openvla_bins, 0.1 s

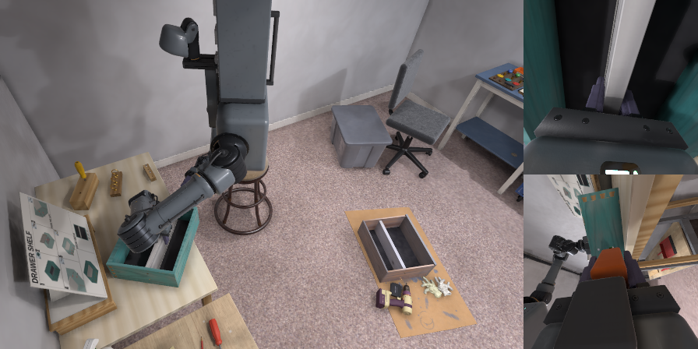R -402 75 1697, -37 65 -66, -8 68 72, 46. L -440 292 1451, -5 70 72, -99 -13 5, 24. Base. Camera 2222, 5 -69 -72

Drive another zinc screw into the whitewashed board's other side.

128 126 129 128 128 128 99 128 128 128 128 128 128 0 128 128 128
